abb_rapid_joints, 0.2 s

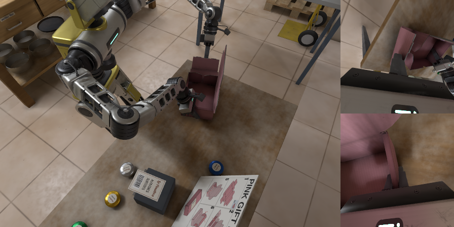R joints 90 32 -107 106 -124 66 -98, 500 -97 21, 48 3 -88, 5 -100 -1, 9. L joints 103 55 -111 93 -59 63 -145, 476 210 92, 3 -47 -88, 12 -88 47, 0. Torso joints 380. Base. Camera 552 -661 846, -17 54 -82, 96 27 -2
T_ROB_R: MoveAbsJ [89.9,32.2,-107.4,106.1,-124.5,66.2,-97.9], vmax, fine, tool0;
T_ROB_R: g_MoveTo 9.3;
T_ROB_L: MoveAbsJ [102.8,55.2,-111.4,93.0,-59.0,62.7,-145.1], vmax, fine, tool0;
T_ROB_L: g_MoveTo 0.0;
Set_torso [380.0];
Set_base [0.0,0.0,0.0];

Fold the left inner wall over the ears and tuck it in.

T_ROB_R: MoveAbsJ [87.8,31.7,-108.7,104.1,-126.8,64.7,-97.1], vmax, fine, tool0;
T_ROB_R: g_MoveTo 8.1;
T_ROB_L: MoveAbsJ [102.2,52.5,-110.3,92.4,-58.6,62.0,-144.5], vmax, fine, tool0;
T_ROB_L: g_MoveTo 11.0;
Set_torso [378.6];
